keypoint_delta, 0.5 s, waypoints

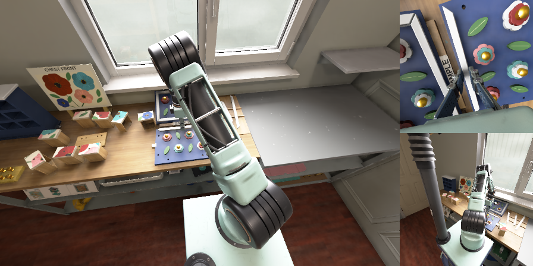R -105 695 557, 0 100 0, 14 0 -99, 17. Base. Head -8 54. Camera 740, 0 81 59, 100 0 0

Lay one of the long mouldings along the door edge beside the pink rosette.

R501515498501499493499499507 B500500500
